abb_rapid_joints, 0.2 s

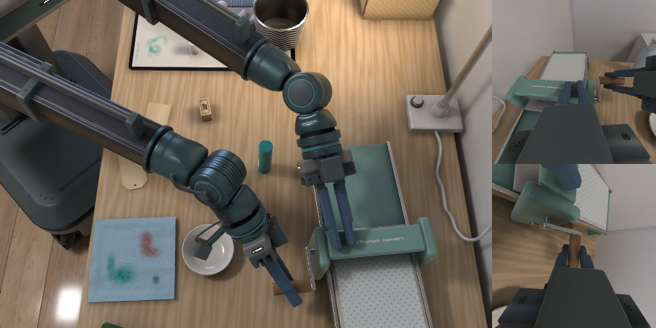R joints -18 158 185 -21 -47 -34, 930 52 67, 73 -4 -68, 59 -48 66, 21. L joints 7 122 182 49 -44 -58, 932 159 120, 78 -42 -46, -48 -88 0, 12. Torso joints 499. Camera 991 -106 906, -30 28 -91, 70 72 -1
T_ROB_R: MoveAbsJ [-18.1,158.5,185.3,-21.2,-46.9,-34.1], vmax, fine, tool0;
T_ROB_R: g_MoveTo 21.0;
T_ROB_L: MoveAbsJ [7.3,121.6,181.6,48.5,-44.0,-57.5], vmax, fine, tool0;
T_ROB_L: g_MoveTo 12.5;
Set_torso [498.5];

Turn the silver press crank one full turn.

T_ROB_R: MoveAbsJ [-17.2,165.9,192.6,-14.3,-52.0,-35.7], vmax, fine, tool0;
T_ROB_R: g_MoveTo 18.9;
T_ROB_L: MoveAbsJ [7.2,123.4,183.4,47.0,-44.8,-56.6], vmax, fine, tool0;
Set_torso [497.6];
